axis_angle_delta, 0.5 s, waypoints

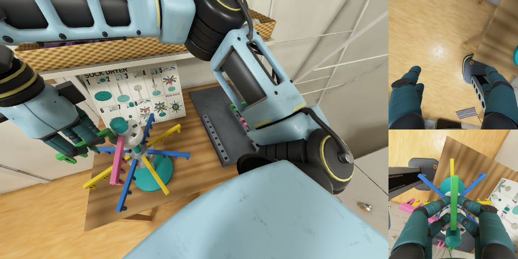R 364 47 329, 2 -3 -100, 100 5 2, 6, tips 18 -10 130, 19 12 130, -19 11 130, -19 -11 130. L 354 379 236, 0 0 -100, 0 -100 0, 112, tips 19 66 131, 19 -66 131, -19 -66 131, -19 66 131. Base. Head -38 54. Camera 110 -43 572, 46 -36 -81, -62 -79 0

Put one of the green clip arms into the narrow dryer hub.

right position: 0.0 -0.1 -1.1; gripper: 0.0; thumb: 0.0 1.5 -0.7; index: 0.0 -2.6 -1.5; middle: 0.0 -2.5 -1.4; ring: 0.0 2.3 -1.3
left position: 0.0 -0.1 0.0
base: 0.0 0.0 0.0
